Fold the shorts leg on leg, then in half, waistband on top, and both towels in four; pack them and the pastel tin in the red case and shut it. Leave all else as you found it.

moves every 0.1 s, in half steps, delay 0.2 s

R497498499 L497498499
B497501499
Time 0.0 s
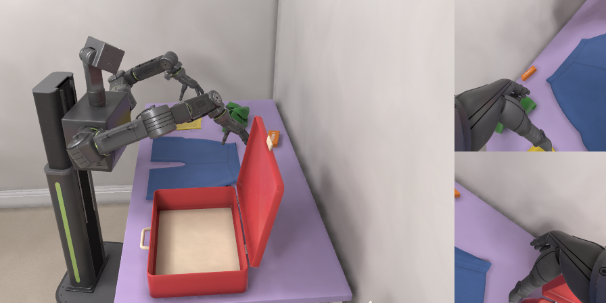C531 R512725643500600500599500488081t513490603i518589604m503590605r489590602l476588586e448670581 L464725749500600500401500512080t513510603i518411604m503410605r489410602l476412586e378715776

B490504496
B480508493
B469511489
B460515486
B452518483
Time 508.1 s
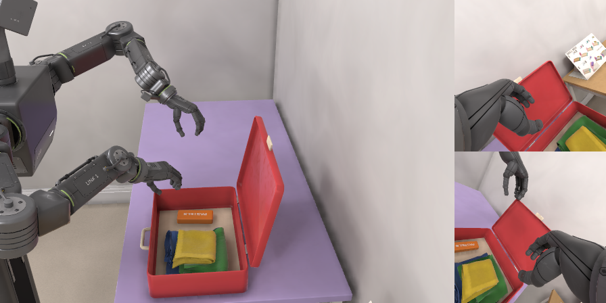C531 R461682507520595525581470551029t512519604i518560605m503561605r489561602l477562592e398641418 L478666559515595471403519515033t513484604i518438605m503437605r489437602l477436592e414620643

R503498447502488493500 L579466505485478506500t500501500m500499500l500499500e525490466
R503498447502488493500 L582474506487480505500
R503496447502488493500 L584484506489482504500t500501500i500499500m500499500r500499500l500499500
R503496447502486493500 L586490505493488503500t500501500
R502496445501486491500 L587496502t500501500l500499500
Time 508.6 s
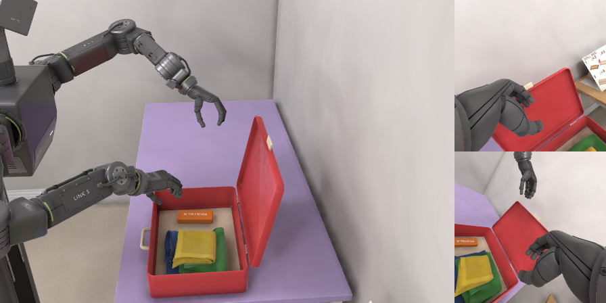C531 R462682497523593527575465557029t512519604i518560605m503561605r489561602l477562592e388639414 L494659560514592465401515500035t513484604i518437605m503436605r489436602l477435592e419618636

R503498447501488491500 L586500500
R503498447501488491500 L586502500t500501500i500499500r501499500
R502498450502490493500 L584504499
R501496454502488493500 L583506497t500501500m500499500r500499500l500499500e536518432
R502496456500490494500 L578508497
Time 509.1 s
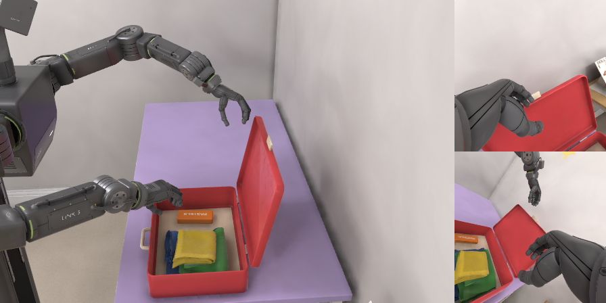C531 R463682486525592530567461563029t512519604i518560605m503561605r489561602l477562592e380639411 L512659560514592463401514497037t512486604i518435605m503436605r490435602l477434592e426621626

R501496459500490494500 L576508496
R502496461500490494500 L569510496
R501498465500490494500 L566512498t500501500
R501498470500492496500 L558514499
R500498474500494496500 L551514499
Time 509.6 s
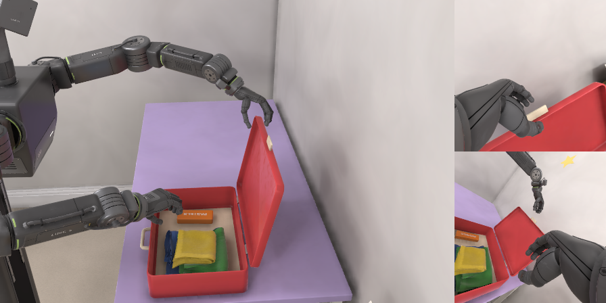C531 R464682477527591532561458567029t512519604i518560605m503561605r489561602l477562592e375639410 L528661558514592463401513497038t512486604i518435605m503435605r489435602l477433592e432626611

R499496477500494496500 L544514498
R497496482 L534514499
R497496488501496497500 L520512501
R499498496
hold
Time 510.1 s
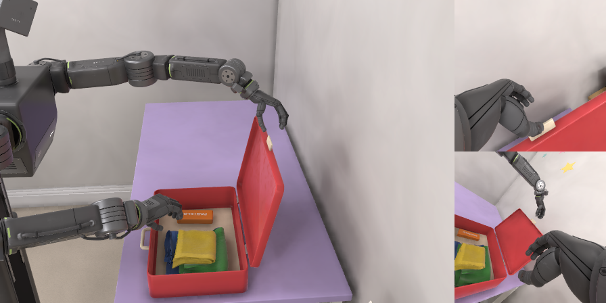C531 R464681472528590534557456569029t512519604i518560605m503561605r489561602l477562592e374639410 L538663558514592463401514497039t512487604i518435605m503435605r489435602l477433592e436632594

hold
hold
hold
hold
hold
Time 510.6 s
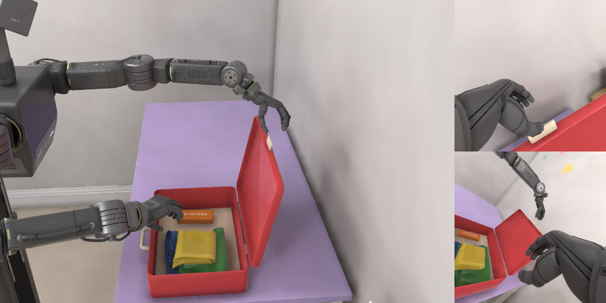C531 R465681472528590534557456569029t512519604i518560605m503561605r489561602l477562592e374640410 L538664558514592463401514497039t512487604i518435605m503435605r489435602l477433592e436632592

L490498502
hold
hold
hold
hold
